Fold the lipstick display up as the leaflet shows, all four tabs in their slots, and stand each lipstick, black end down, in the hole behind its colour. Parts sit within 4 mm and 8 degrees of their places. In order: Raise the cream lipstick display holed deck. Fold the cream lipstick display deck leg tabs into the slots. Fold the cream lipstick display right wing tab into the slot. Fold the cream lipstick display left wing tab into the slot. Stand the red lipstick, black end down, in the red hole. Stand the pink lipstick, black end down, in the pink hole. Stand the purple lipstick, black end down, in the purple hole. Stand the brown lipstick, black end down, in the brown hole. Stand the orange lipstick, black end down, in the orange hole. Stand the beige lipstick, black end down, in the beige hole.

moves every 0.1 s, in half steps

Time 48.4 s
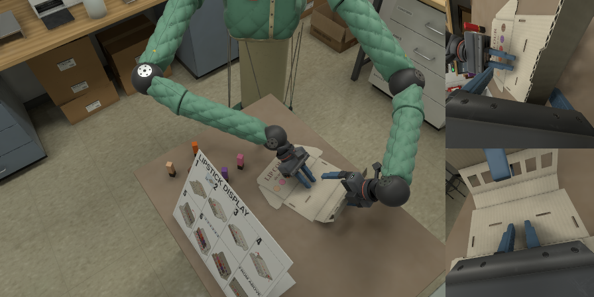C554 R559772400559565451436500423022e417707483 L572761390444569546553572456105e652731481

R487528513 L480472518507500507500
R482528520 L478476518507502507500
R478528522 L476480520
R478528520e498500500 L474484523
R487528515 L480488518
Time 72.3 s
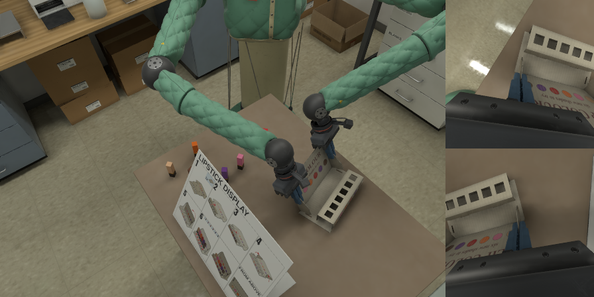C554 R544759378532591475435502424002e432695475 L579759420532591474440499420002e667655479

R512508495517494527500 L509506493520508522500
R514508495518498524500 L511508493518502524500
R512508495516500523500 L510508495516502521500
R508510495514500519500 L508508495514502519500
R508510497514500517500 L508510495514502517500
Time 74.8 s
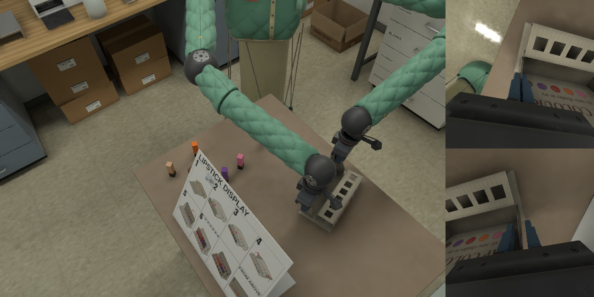C554 R549760374497600503436500423025e468686469 L583759416496600503437500422012e680662488

L498496504
hold
R498480504 L498480504
R498452502500498500500 L496452504498500498500
R498420502 L496422504
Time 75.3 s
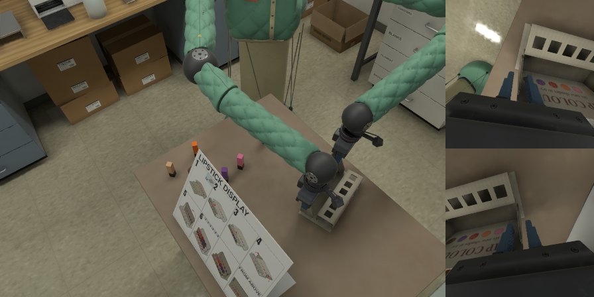C554 R549754374496600503437500422025e468684469 L583753416497600502437500422025e681661489

R498398504500500500525 L496398504500502500525e498468504
R491390509496506498500 L495394507496508498500e498466504
R477392514492512497500 L485394510487518495500e496462504
R456398520488518497500 L468410525483526494500
R441412530487520495500 L448434543481530492500
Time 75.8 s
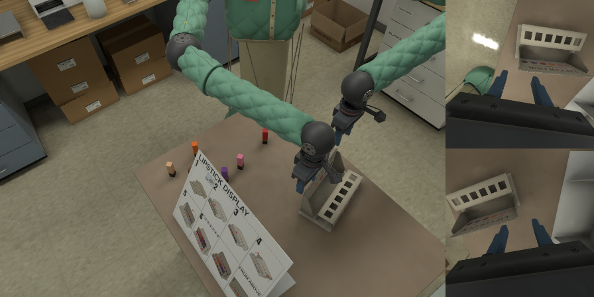C554 R544728377498600496430496429050e456670469 L579729420499600494427495432050e682651493

R429416535487520495500 L431462559479532492500
R421426540487520495500 L424490566479532492500e469486475
R418438542490520497500 L424508566481530492500e467492469
R412442545488520497500 L424516568481532492500e458492464
R412450547487520495500 L424518568481532494500e454496462
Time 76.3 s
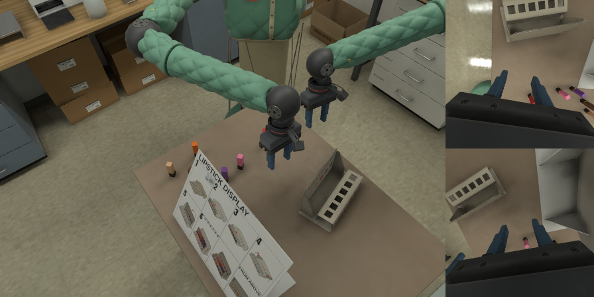C554 R523711387500599484418491443050e428660475 L560729436503597476410491456050e676646488

R410450547487520495500 L424518568479532494500
R408452547489520495500 L422516566479530494500
R408452547490520497500 L422518566481530492500
R406452547488520497500 L422518566481530492500e425498447
R406454547488520497500 L420520568479532492500e418498446
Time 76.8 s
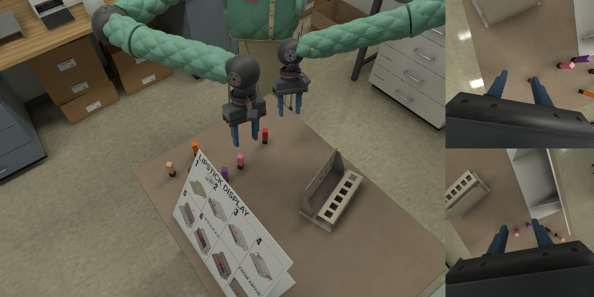C554 R499699398500596473409489460050e401654488 L540734452500591458402492484050e662644477

R406456547487520495500 L419528560479532494500e408508445
R408454547487518495500 L420540548481530494500e404520443
R406452549488520497500 L430554525481530494500e409530449
R406454549490520497500 L444564501481528494500
R410454547490520497500 L466558485485524495500
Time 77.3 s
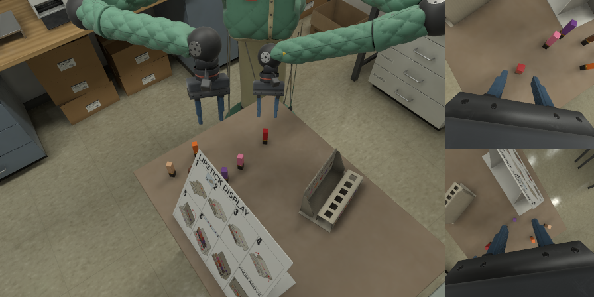C554 R475688410498593463403489478050e379650505 L522747458492583445401498511050e640648464

R410452547488520497500 L482544480490518497500
R412454549488520497500 L495522486494510499500
R410452549488520497500e439498572 L500510496
R408452549488520497500e445498572 L500500500498500500500
R408452549488520497500e447500574
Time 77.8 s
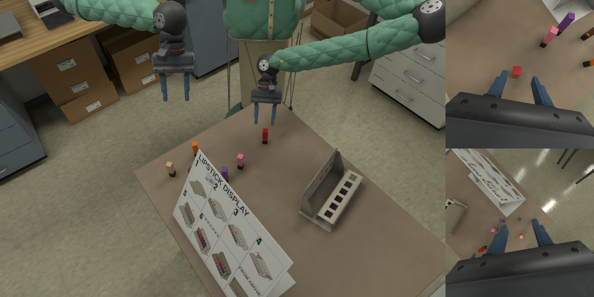C554 R451676422493588453401490496050e361648525 L521752456490581442402500518050e636653462

R408454547487520495500
R410456547487520495500 L502498502
R406458547488520497500
R406462549488520497500
R405472552488520497500e460514582
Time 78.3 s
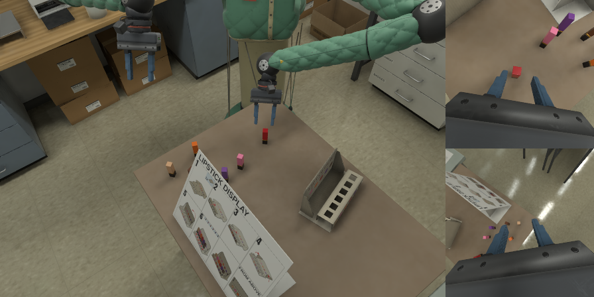C554 R426667433488582445401495515050e347651547 L521752456490581442402500517050e637653462

R407484551488520497500
R414506547488518497500
R429532539488518497500
R450546527492514499500
R479542514494510499500
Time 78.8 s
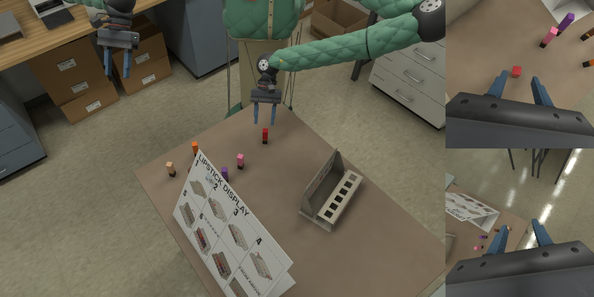C554 R407672443481577439404500529050e338658568 L520752456490581442402500517050e637653462

R494528505
hold
hold
R502496504
hold
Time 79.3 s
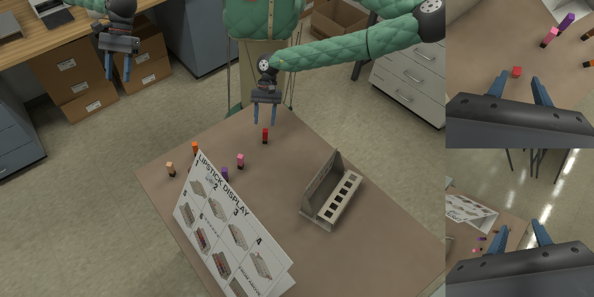C554 R407675443480577439405500531050e337660570 L521752456490581442402500517050e637653462

hold
hold
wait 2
R504496502 L504498502
R508496501 L506498501
L506498501
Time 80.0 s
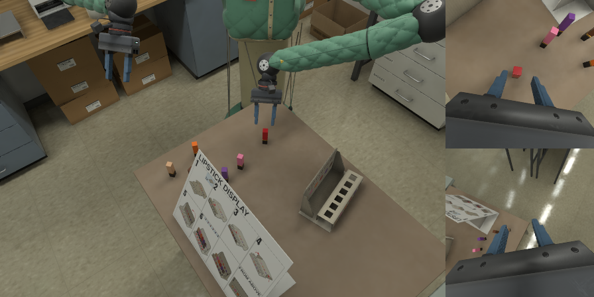C554 R407675443480577439405500531050e337660569 L521752456490581442402500517050e637653462

R506496501
hold
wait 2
L505510491500494500500
L506524479500490500500
L506532475500492500500
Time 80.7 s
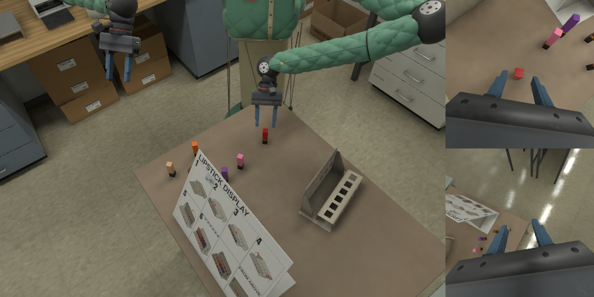C554 R407675443480577439405500531050e337660569 L522754454492581441401500514050e637655462

L502528478500496500500
L502522484
L501516490
L502508496
hold
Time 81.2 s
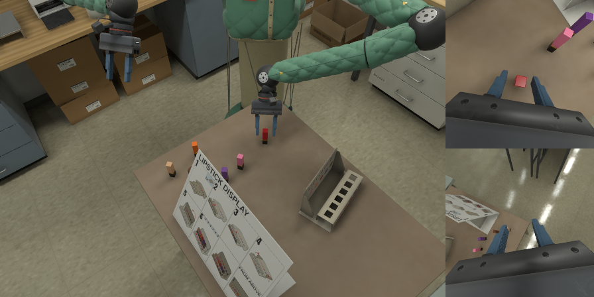C554 R408675443480577439405500531050e337660569 L522760449493581442401500512050e636658461

hold
L502498502500500500460
L502498500500500500460
L502498500500500500460
L502496502500500500460
L502496504500500500475
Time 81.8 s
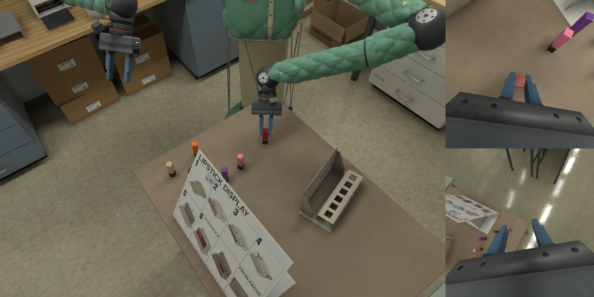C554 R407675443480577439405500531050e337660569 L522760449493581442401501512019e636658461

hold
L502498502
hold
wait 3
L502462502498502502500
L504426500498506502500e513450515
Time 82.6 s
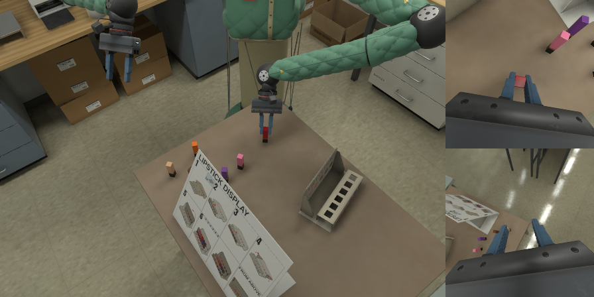C554 R407676442480577439405500531050e337660569 L522756449492580441401500513019e637657461

L508398495500510500500
L513388491500512500500
L520390482500512500500
L529398469500512500500
L542408456500512500500
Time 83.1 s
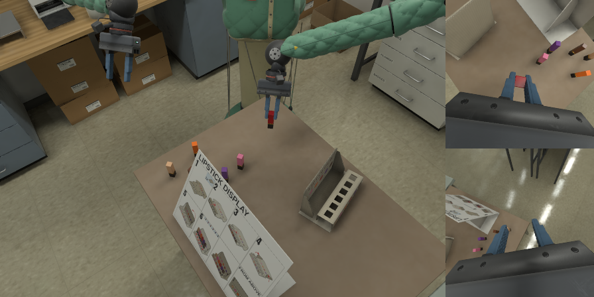C554 R408675443480577439405500531050e337660569 L526729444486581442403500524019e649639471

L555424444500512500500
L566446431500514500500
L573466425500514500500e571500551
L577478420500512500500e569506548
L575482422500512500500e558514541
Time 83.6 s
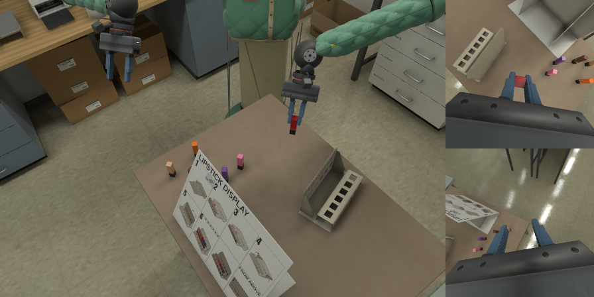C554 R408675443480577439405500531050e337660569 L544719425480581445406500535019e670636486

L575484422500512500500e550516535
L579486420498512500500e545516534
L577484422498512500500
L581484422500512500500
L577490424500512500500
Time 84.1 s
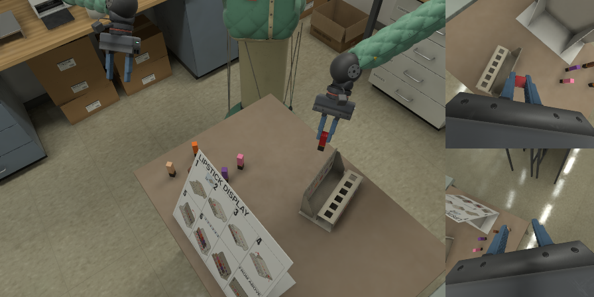C554 R408675443480577439405500531050e337660569 L564716405474581448411500545019e682639497

L577502422498514500500
R502496502 L567528429498514500500e506526497
L560554438500512500500e501532490
L544580456500512500500e492538479
L533596469500512500500e487544473
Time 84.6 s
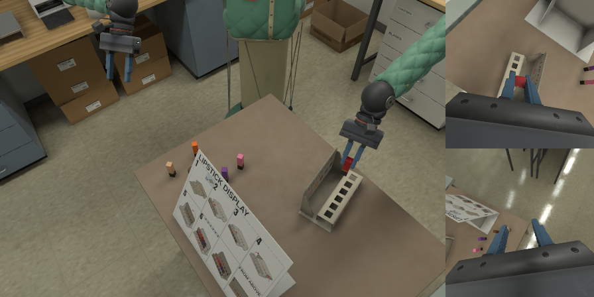C554 R408675443480577439405500531050e337660569 L578729389467581451417500556019e686647498

L519594484498512500500e485538473
L511586493498510500500e483536473
L506566499498508500500
L502544502500506500500
L500522502
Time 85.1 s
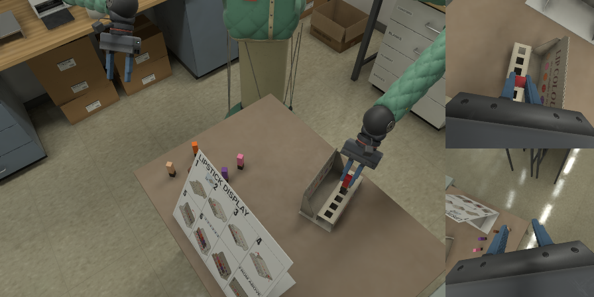C554 R408675443480577439405500531050e337660569 L581747386464581453421500562019e685655495

hold
L500498502
hold
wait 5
L498496504
hold
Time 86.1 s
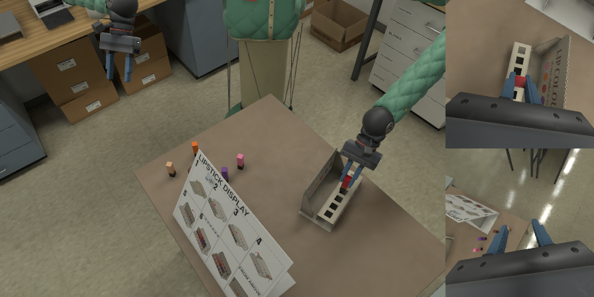C554 R408675443480577439405500531050e337660569 L580748386464581453421500562019e685655495

hold
hold
L502500502
L502502498500502500500
L504506498
L502508498500502500500
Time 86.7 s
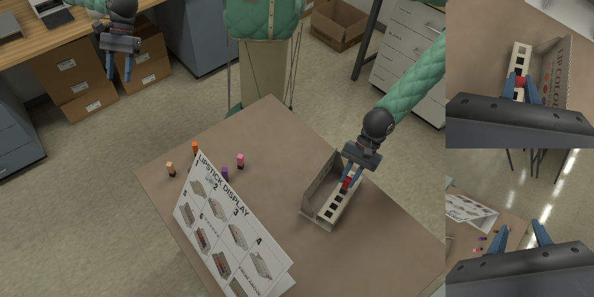C554 R408675443480577439405500531050e337660569 L581749386463581454422500563019e685656494

L502508502
L500508502
L500508504
L500508504
L500508504
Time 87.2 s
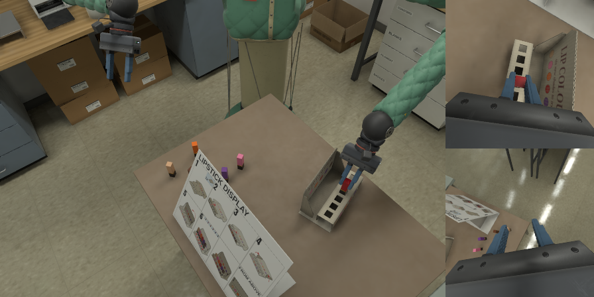C554 R408675443480577439405500531050e337660569 L581752386463581454422500563019e684657494

L500510502
L500510502
L500510502
L500510502
L500508502e484504483
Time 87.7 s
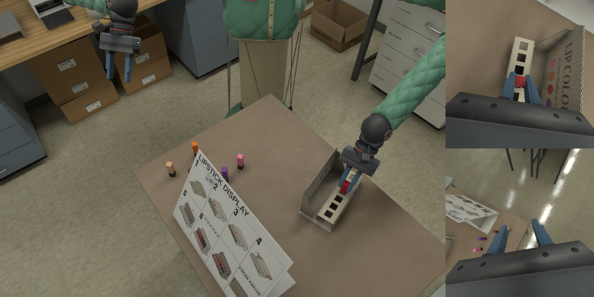C554 R408675443480577439405500531050e337660569 L581755386463581454422500563019e684658493

L502508504e484502483
L502508504
L500508502
L500508502
L500508502
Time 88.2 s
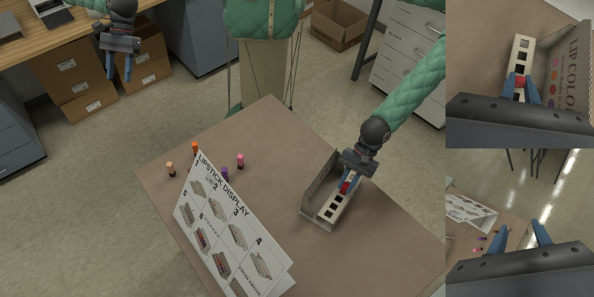C554 R408675443480577439405500531050e337660569 L581758386463581454422500563019e683659492

L500510502
L500508502
L500504502
hold
hold
L500498502500500500523
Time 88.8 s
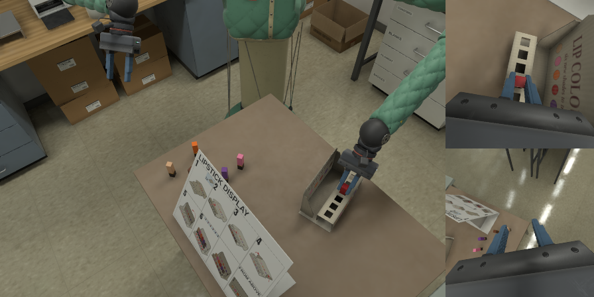C554 R408675443480577439405500531050e337660569 L581760386463581454422500563019e683660491

hold
hold
hold
hold
hold
L507482511
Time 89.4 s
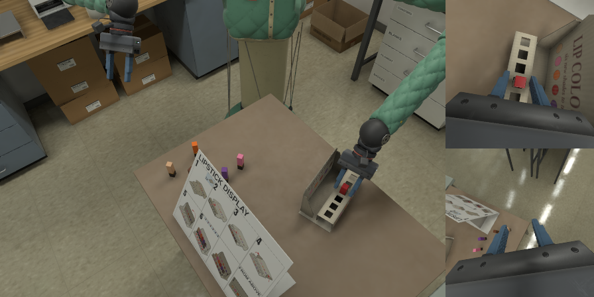C554 R408675443480577439405500531050e337660569 L581760386463581454422500563042e683660491

L516456523
L519424526500498500508e521476526
L506402520500496500500e512468519
L489392515500494500500e501462510
R500498502500502500500 L473392517500492500500e492462501
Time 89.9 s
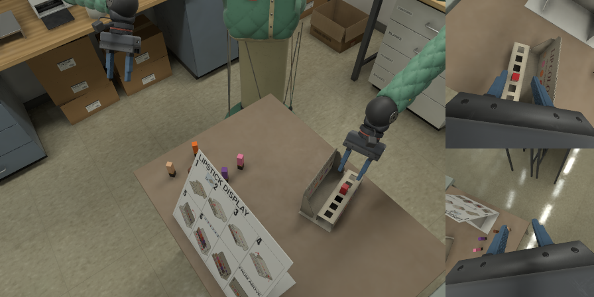C554 R408675443480577439405500531050e337660570 L582738391464581453420500560050e688653499

L458402524500492500500e483460494
L443418534500494500500
L426442545500494500500
L415470555500492500500
L409498557500492500500e449482453
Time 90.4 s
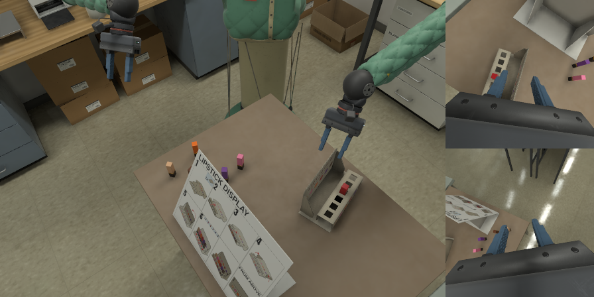C554 R408675443480577439405500532050e337660569 L564724400468581450416500554050e684645497

L409512555500494500500e443486447
L405518557500494500500e440494444
L407520557498492500500e436498442
L407520557498492502500
L411520557500494502500
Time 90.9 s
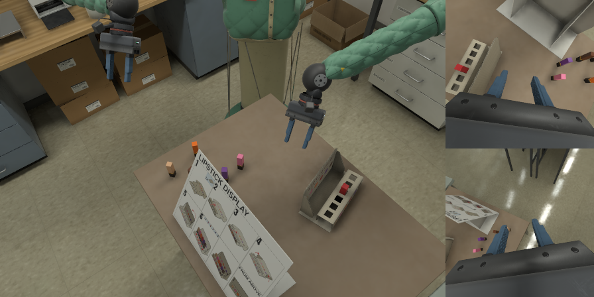C554 R408675443480577439405500532050e337660569 L540729414471580448413500549050e670642484

L411520557500494500500
L411520557500494500500
R502496502 L409522557500492500500e406508439
L411524555500492500500e402510441
L408530547498494500500e396520442
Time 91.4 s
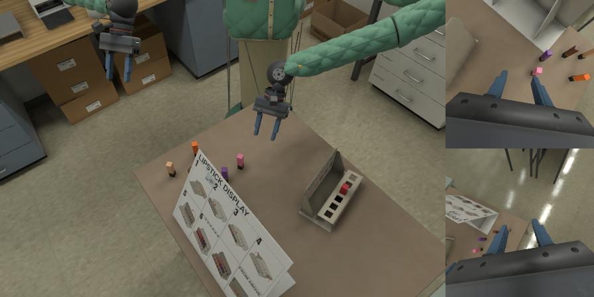C554 R407675443480577439405500532050e337660569 L516735428475580446410501543050e649644470

L409542535498494502500e392532444
L419552516500494502500e397544450
L436560498500494500500e414548458
L456556486500494500500e435544470
Re501498494 L474544482
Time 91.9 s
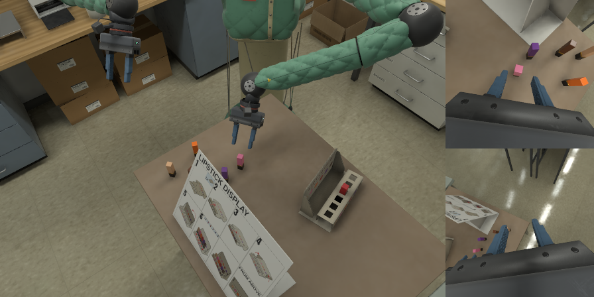C554 R408676443480577439405500532050e337660569 L498750428478580444408500538050e627653459

L491522487
L499506494
hold
hold
hold
